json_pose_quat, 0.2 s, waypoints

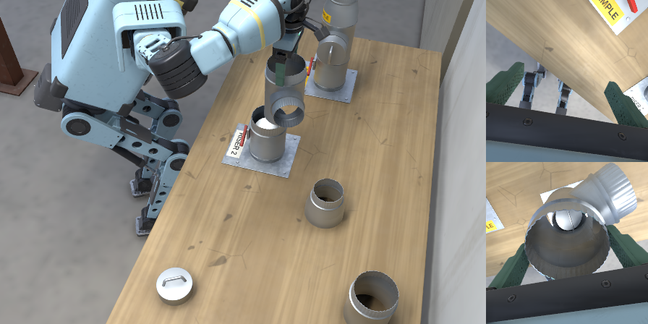R 397 -434 326, 1 -1 -100, -55 -84 1, 100. L 457 -43 236, 0 0 -100, 0 -100 0, 110. Base. Camera 48 -1400 1160, 16 63 -76, 97 -23 1
{"right": {"position": [0.397, -0.434, 0.326], "rotation": [0.005, 0.958, -0.287, 0.004], "gripper": 0.100}, "left": {"position": [0.457, -0.043, 0.236], "rotation": [0.000, -1.000, 0.000, 0.000], "gripper": 0.110}, "base": [0.000, 0.000, 0.000]}

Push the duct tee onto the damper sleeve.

{"right": {"position": [0.380, -0.424, 0.325], "rotation": [0.005, 0.931, -0.365, 0.004], "gripper": 0.085}, "left": {"position": [0.457, -0.042, 0.236]}}
